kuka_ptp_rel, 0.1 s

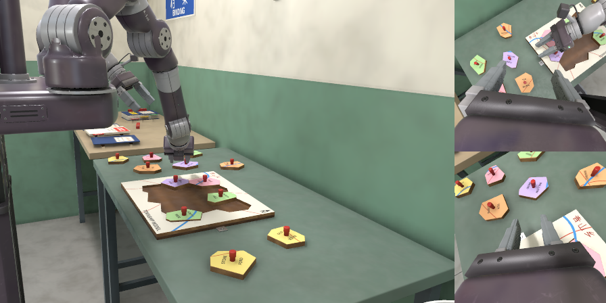R joints -39 46 74 39 136 33 20, 409 200 77, 28 71 -64, 93 -38 -1, 42. L joints 58 26 21 131 84 43 -8, 319 319 252, 55 -40 -73, -69 -72 -13, 94. Torso joints 837. Base. Camera -36 -1005 431, 45 86 -25, 89 -46 2

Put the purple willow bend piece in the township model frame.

R: PTP_REL {A1 -1.70, A2 3.60, A3 -4.03, A4 -2.46, A5 1.34, A6 -3.65, A7 2.01}
